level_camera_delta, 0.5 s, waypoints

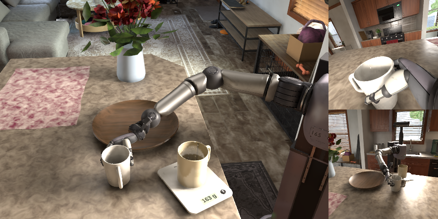R -153 708 786, -7 48 -88, -100 -2 6, 80, tips 13 -10 103, 16 83 105, 2 81 106, -11 79 102. Camera 789, 0 54 84, 100 -1 0

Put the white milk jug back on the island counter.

R500511501495500501485t502551499i500472501m501477496r501494500
